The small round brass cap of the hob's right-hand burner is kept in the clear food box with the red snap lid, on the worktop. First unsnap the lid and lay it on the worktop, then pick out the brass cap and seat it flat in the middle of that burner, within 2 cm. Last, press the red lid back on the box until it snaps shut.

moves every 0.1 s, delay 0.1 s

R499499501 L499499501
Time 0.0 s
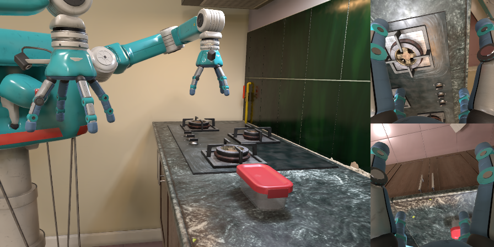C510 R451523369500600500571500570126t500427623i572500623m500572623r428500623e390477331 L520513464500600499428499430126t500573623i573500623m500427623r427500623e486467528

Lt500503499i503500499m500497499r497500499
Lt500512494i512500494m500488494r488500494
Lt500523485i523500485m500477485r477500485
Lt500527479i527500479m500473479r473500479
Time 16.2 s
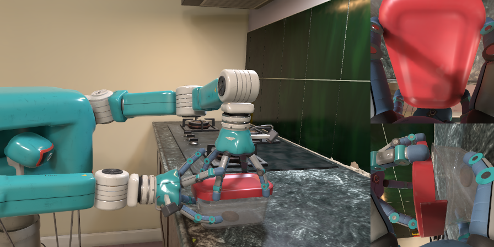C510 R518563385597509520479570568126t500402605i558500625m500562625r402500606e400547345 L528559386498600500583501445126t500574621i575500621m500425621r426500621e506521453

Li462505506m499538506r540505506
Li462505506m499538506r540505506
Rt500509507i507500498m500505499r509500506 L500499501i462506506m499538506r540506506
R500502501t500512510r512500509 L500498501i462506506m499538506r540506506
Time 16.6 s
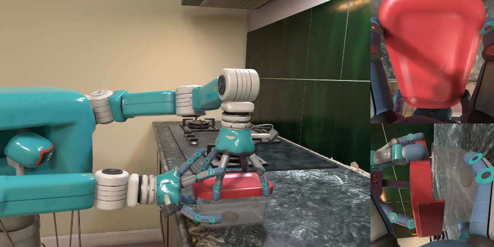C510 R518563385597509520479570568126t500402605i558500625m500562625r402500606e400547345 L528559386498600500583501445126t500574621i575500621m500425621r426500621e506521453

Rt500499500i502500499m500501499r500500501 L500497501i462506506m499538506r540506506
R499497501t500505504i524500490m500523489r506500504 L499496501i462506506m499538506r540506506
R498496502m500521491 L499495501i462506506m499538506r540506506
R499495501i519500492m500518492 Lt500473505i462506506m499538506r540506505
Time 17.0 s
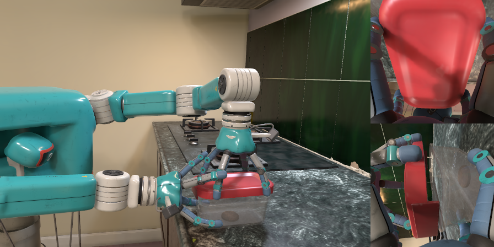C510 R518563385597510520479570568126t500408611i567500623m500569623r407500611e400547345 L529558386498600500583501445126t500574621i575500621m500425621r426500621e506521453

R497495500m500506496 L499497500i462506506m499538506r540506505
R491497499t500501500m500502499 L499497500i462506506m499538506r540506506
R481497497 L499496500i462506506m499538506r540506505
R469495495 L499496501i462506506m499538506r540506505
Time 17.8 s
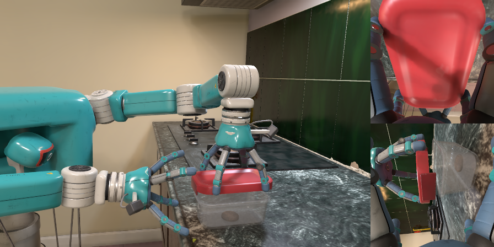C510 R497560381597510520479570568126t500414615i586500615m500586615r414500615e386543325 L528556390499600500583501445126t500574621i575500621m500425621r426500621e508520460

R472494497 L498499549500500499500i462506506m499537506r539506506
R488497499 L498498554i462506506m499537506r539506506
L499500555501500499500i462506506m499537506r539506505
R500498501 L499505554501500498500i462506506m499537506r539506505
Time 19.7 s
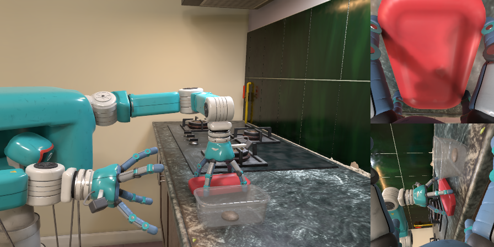C510 R488558379597510520479570568126t500414615i586500615m500586615r414500615e382543321 L527576428504600501583497445126t500576620i578500620m500422620r423500620e507524498

Lt500503500i501500500m500499500r499500500
Lt500506497i504500497m500496497r496500497
Lt500511492i509500493m500491493r490500493
L499499500m500491493r490500493
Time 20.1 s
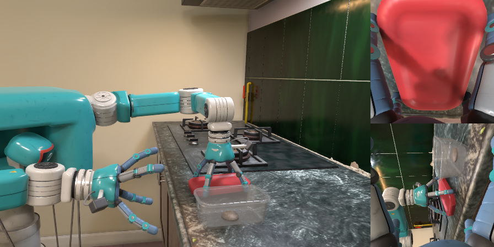C510 R488558379597510520479570568126t500414615i586500615m500586615r414500615e382543321 L527577428504600501583497445126t500581619i582500618m500419618r419500619e507524498

L499493500t500504497i504500497m500495496r495500496
L499484500t500499501m500499500r500500499
L500473500i498500501m500502501r502500501
L500464500
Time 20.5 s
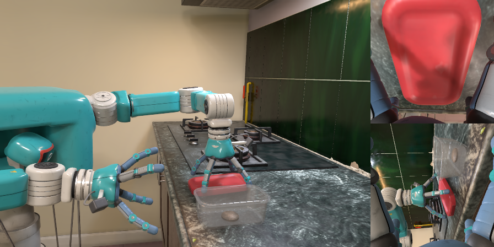C510 R488558379597510520479570568126t500414615i586500615m500586615r414500615e382542321 L527571428504600501583497445126t500587615i587500614m500413614r414500614e507522498

L500463501i499500501
L500470501
L500480501
hold
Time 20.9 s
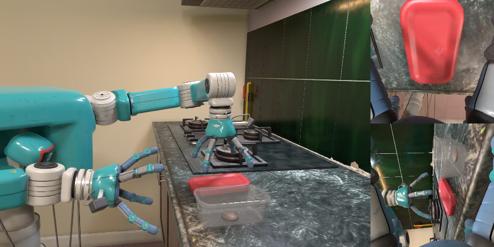C510 R488558379597510520479570568126t500414615i586500615m500586615r414500615e382542321 L528558428504600501583497445126t500586615i586500615m500414615r414500615e507518496

L499497500
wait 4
Lt500498502i502500499m500502502r498500500
Lt500494504i503500498m500506504r497500499
Lt500490506i507500496m500510507r495500497
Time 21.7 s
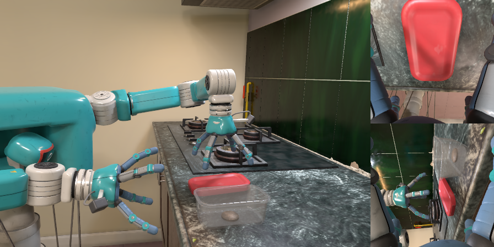C510 R488558379597510520479570568126t500414615i586500615m500586615r414500615e382542321 L527558428504600501583497445126t500586615i586500615m500414615r413500614e507518496

Lt500489506i509500495m500511507r493500495
hold
Lr495500497
Lr497500498
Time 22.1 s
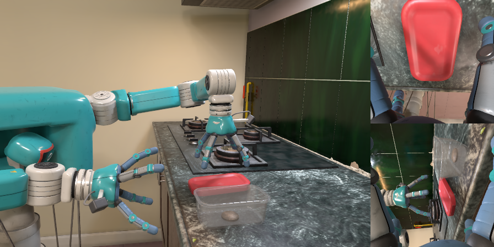C510 R488558379597510520479570568126t500414615i586500615m500586615r414500615e382542321 L527558428504600501583497445126t500574622i596500609m500426622r406500610e507518496

hold
L499499500500498500500t500496500m500505500
L499499494500492500500t500488500m500513500
L500498486499486500500t500488500m500512500
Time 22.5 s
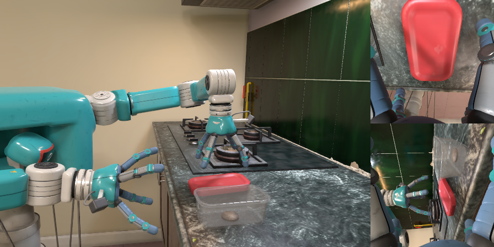C510 R488558379597510520479570568126t500414615i586500615m500586615r414500615e382542321 L527558428504600501585497447126t500570623i596500609m500430623r405500610e508519495

L500498475499483500500t500490500m500511500
L500498467500483501500t500493500m500511500
L499498461499483501500t500495500m500512500
L499498458499482500500t500495500m500511500
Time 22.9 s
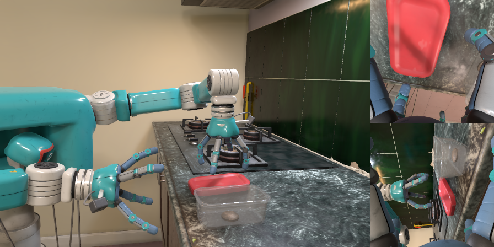C510 R488558379597510520479570568126t500414615i586500615m500586615r414500615e382542321 L528558418503600502594498466101t500558623i596500609m500443623r405500610e509520486

L499497458499482500500t500494500m500512499
L500497457499483500500t500493500m500512495
L500498460499483500500t500492500m500512492
L499498465499483500500t500492499m500512489
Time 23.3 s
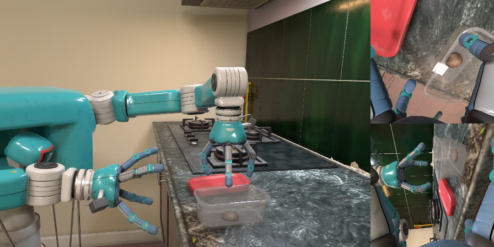C510 R488558379597510520479570568126t500414615i586500615m500586615r414500615e382542321 L528557399501600501600499492079t500551623i596500609m500458622r405500610e509521467

L499497474499483500500t500492497m500504495
L500498482499484500500t500492495m500504496
L500498491499490500500t500490492
Lt500490492m500500499
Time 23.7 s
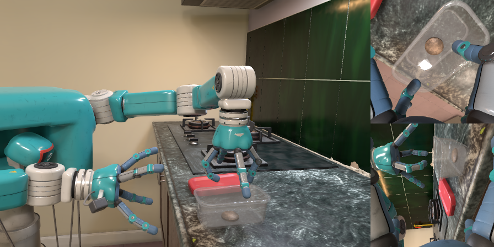C510 R488558379597510520479570568126t500414615i586500615m500586615r414500615e382542321 L528557387500600501598500518059t500540620i596500609m500468613r405500610e507521454

Lt500491497i498500501m500507497r500500499
Lt500502502i500500499m500501499r499500499
Lt500501499i501500499
L499500500t500499497m500500499
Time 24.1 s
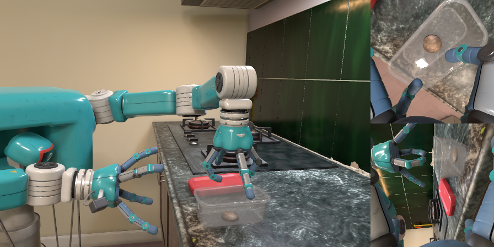C510 R488558379597510520479570568126t500414615i586500615m500586615r414500615e382542321 L528557386500600500598500521047t500532616i595500609m500472611r407500611e506521453

L498506500t500494497i500500501m500508497r499500499
L497515500t500501500i500500501m500499501r497500498
L498526501t500501499m500498501
L498532501t500501498m500495502
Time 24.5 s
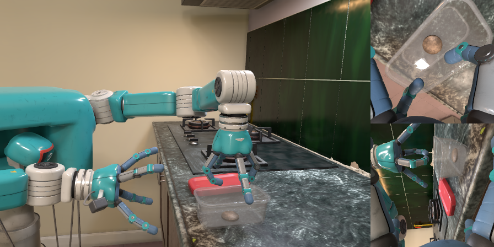C510 R488558379597510520479570568126t500414615i586500615m500586615r414500615e382542321 L528561386500600500598500521041t500529613i597500608m500475609r406500611e507522454

L498533500i501500499
L499528500
L499520501
L499513501
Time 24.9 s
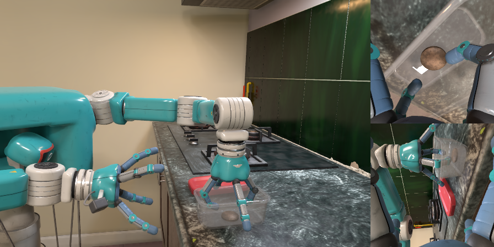C510 R488558379597510520479570568126t500414615i586500615m500586615r414500615e382542321 L527574386500600500598500521046t500530611i595500610m500470611r404500609e507529455

L499510501
L499508501i501500499
L500506500i499500501
L500506500500501501500i499500501
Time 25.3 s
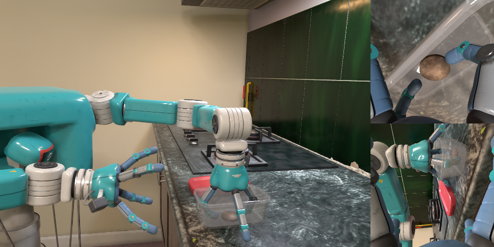C510 R487558380597510520479570568126t500414615i586500615m500586615r414500615e382542321 L527579386500600500598500521046t500530611i596500609m500470611r403500607e507531455

hold
Li499500501
Lt500497500i499500500m500504500
Lt500490500m500505500
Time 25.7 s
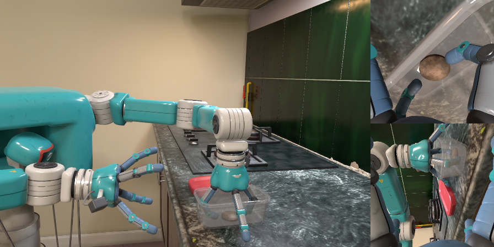C510 R487558380597510520479570568126t500414615i586500615m500586615r414500615e382543321 L527579386500600499598500520045t500529611i597500608m500471611r403500607e507532455

Lm500505500
Lt500495500m500505500
Lt500501500m500501500
Lt500499498i499500500m500507497r503500503
Lt500498498i499500501r504500504
